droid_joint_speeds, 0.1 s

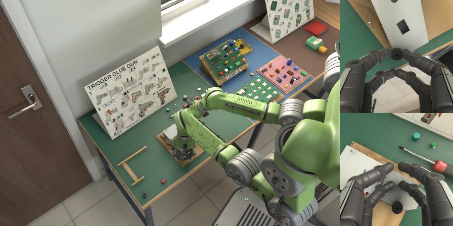R joints -16 -23 64 49 17 -69 111, 574 -58 818, 52 13 -85, 25 -97 1, 6, tips 18 -11 147, 18 10 146, -18 11 146, -18 -11 146. L joints -15 -23 91 15 31 -104 89, 458 109 812, -5 5 -100, -75 -66 0, 14, tips 19 15 146, 18 -14 147, -18 -7 144, -18 6 144. Torso joints 736. Base. Camera 122 643 2009, 36 -46 -81, -80 -61 0

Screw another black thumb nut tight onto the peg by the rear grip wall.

[0.00, 0.00, 0.00, 0.00, 0.00, 0.00, 0.00, 0.96, 0.000, 0.000, 0.000, 0.000, 0.000, 0.000, 0.000, 0.000, 0.000, 0.000, -0.008, 0.014, 0.00, 0.02, -0.23, 0.32, -0.09, 0.01, -2.23, 1.00, 0.000, 0.000, 0.000, 0.000, 0.000, 0.000, 0.000, 0.000, 0.000, 0.000, 0.000, 0.000, 0.000, 0.000, 0.000, 0.00]
